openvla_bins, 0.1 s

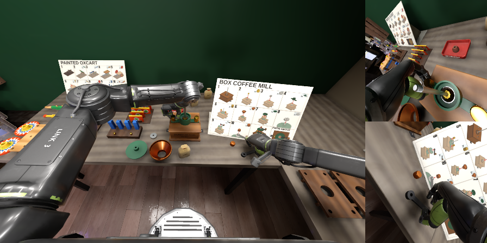R 350 141 605, 30 57 76, -33 -69 65, 16, tips 17 25 107, 17 69 108, 6 44 74, -10 40 66, -21 39 60. L -47 -24 630, 0 69 72, 80 44 -42, 17, tips 15 -31 123, 24 -63 125, 6 -62 124, -10 -40 64, -21 -39 57. Base. Head 0 47. Camera 556, 0 -69 -73

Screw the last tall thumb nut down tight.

128 128 128 128 128 128 41 128 128 128 128 128 128 128 128 128 128 128 128 128 128 128 128 128 128 128 138 139 5 128 128 128 128 128 128 128 128 128 128 128 127 128 127 126 128 128 128 128 128
